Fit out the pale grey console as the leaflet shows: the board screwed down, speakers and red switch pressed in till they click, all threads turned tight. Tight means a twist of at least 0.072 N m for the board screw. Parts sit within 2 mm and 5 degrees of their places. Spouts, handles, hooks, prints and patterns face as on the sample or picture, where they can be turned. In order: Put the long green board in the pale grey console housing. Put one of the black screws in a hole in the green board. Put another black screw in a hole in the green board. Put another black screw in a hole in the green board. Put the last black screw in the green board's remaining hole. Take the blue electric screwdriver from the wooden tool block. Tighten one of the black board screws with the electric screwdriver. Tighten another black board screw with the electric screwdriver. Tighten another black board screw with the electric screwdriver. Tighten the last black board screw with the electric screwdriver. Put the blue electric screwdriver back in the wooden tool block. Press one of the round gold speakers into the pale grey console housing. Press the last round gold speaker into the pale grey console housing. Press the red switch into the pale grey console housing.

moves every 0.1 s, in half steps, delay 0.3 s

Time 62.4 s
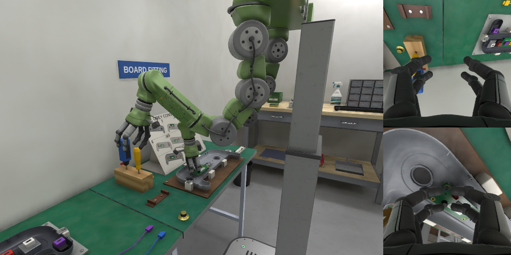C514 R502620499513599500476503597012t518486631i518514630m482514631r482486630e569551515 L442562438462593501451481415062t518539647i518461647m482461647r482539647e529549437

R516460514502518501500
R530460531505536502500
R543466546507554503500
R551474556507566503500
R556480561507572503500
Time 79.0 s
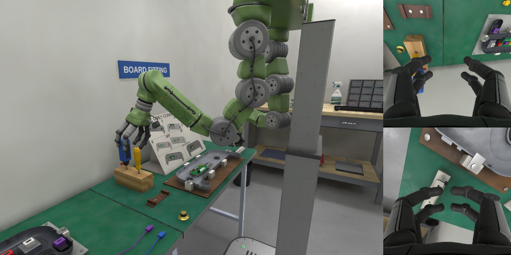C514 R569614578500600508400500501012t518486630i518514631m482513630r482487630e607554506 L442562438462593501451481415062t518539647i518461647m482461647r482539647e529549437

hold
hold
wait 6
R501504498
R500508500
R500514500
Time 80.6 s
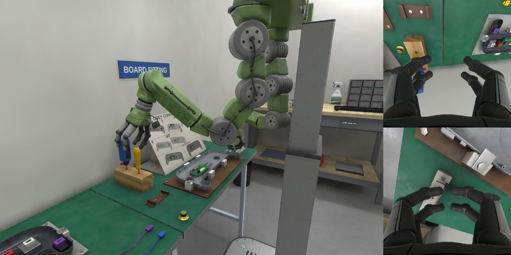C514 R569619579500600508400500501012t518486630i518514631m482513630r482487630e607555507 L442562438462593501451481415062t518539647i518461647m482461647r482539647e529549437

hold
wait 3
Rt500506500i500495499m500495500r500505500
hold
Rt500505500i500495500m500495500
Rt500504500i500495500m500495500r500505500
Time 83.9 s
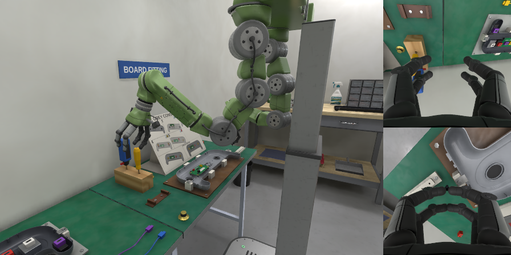C514 R560607570501600506412504452003t518491631i518510631m482506629r482493629e610554508 L442562438462593501451481415062t518539647i518461647m482461647r482539647e529549437

R461494456495428498500
R461494456494430499500
R461496456494430499500
R460496458496430500500
R461498456496428500500
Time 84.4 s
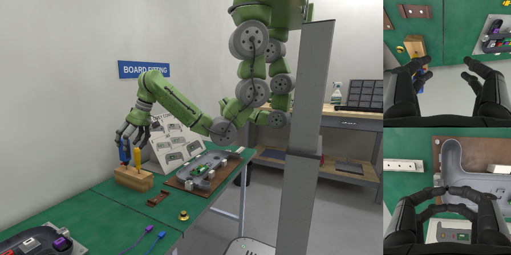C514 R549605558502600503460503408003t518491631i518510631m482506629r482493629e611554512 L442562438462593501451481415062t518539647i518461647m482461647r482539647e529549437

R461498456496428500500
R461498456495430502500
R463500457495430502500
R463502455495428502500
R462502454495428502500
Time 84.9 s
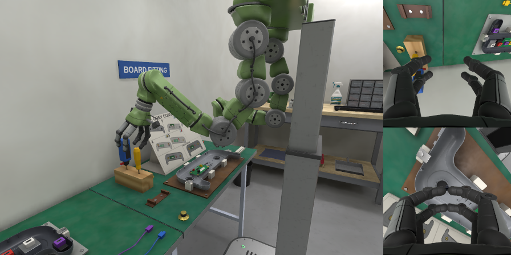C514 R539604546502600500523500403003t518491631i518510631m482506629r482493629e608554517 L442562438462593501451481415062t518539647i518461647m482461647r482539647e529549437

R460502453495430502500
R462504454494430504500
R462504454494430504500
R462508454494428504500
R460510453494428504500
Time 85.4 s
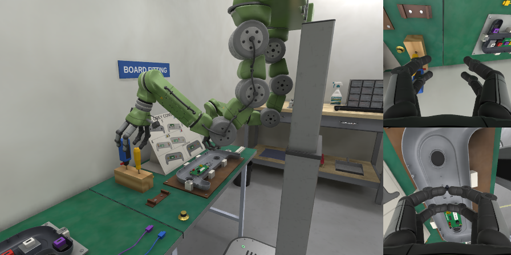C514 R528605534502600497577497437003t518491631i518510631m482506629r482493629e602554521 L442562438462593501451481415062t518539647i518461647m482461647r482539647e529549437

R462514454493430506500
R463516455495434506500
R471520463496444505500
R477524472496456505500
R488524483497474503500
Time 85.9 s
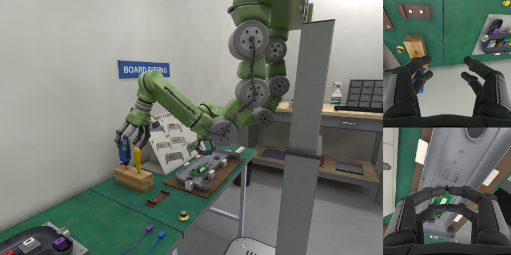C514 R517608522502600493600498496003t518491631i518510631m482506629r482493629e593554522 L442562438462593501451481415062t518539647i518461647m482461647r482539647e529549437

R497518492499488502500
R501508498
R503504499499500502500
R502500501
hold
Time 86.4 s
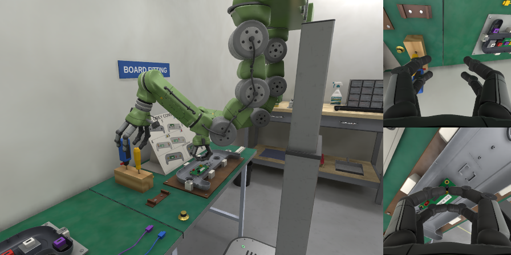C514 R513614516503600492597500525003t518491631i518510631m482506629r482493629e588554521 L442562438462593501451481415062t518539647i518461647m482461647r482539647e529549437

hold
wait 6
R503502499
R503506499
R503510499
R503512499
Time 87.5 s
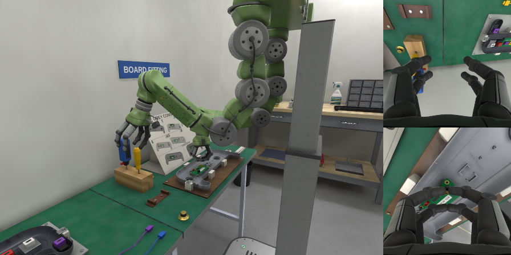C514 R513614516502600491597500524003t518491631i518510631m482506629r482493629e589554521 L442562438462593501451481415062t518539647i518461647m482461647r482539647e529549437

R503516499
R502518501
R502516501
R502510501
R502506501
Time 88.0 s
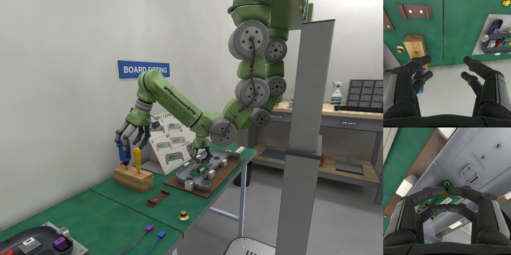C514 R513617516502600492597500524003t518491631i518510631m482506629r482493629e589554521 L442562438462593501451481415062t518539647i518461647m482461647r482539647e529549437

R502504501
hold
hold
hold
Rt500502499i500497499m500498500r500502500
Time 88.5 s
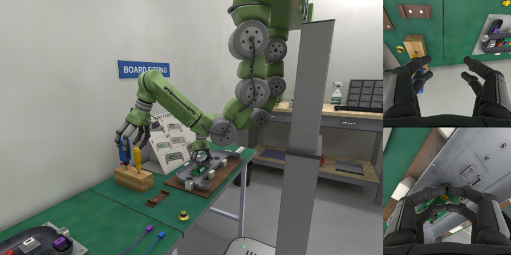C514 R513620516502600491597500524003t518491631i518510631m482506629r482493629e589554521 L442562438462593501451481415062t518539647i518461647m482461647r482539647e529549437

Rt500501500i500499500m500499500r500501500
Rt500499500i500501500m500501500r500499500
Rt500498500i500502500m500502499r500498499
Rt500497500i500503500m500502500r500497500
Rt500496500i500504500m500506500r500495500
Rr500495501
Rm500505501
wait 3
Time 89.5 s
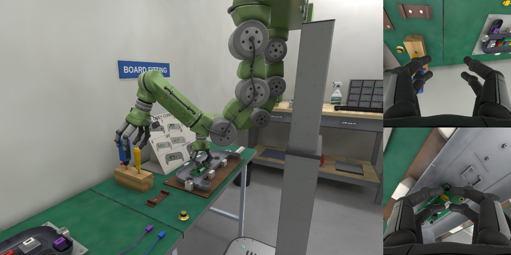C514 R513620516502600491597500524011t518487631i518514631m482511630r482488630e589554521 L442562438462593501451481415062t518539647i518461647m482461647r482539647e529549437

hold
R503492499
R504482502
R509468509500506500500
R520456520503516499500
R540454542503534499500
R559460564503552497500
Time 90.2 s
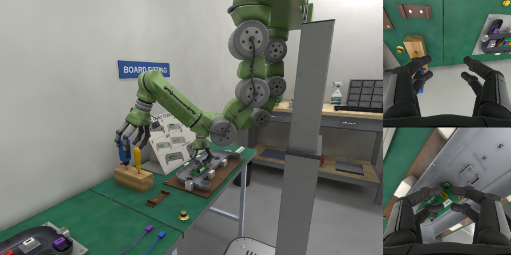C514 R513617516502600491597500524012t518486631i518514631m482514631r482487630e589554521 L442562438462593501451481415062t518539647i518461647m482461647r482539647e529549437

R575472580503566497500
R583480588505572498500
R586486592505576498500
R584490591503576497500
R583494593503576497500
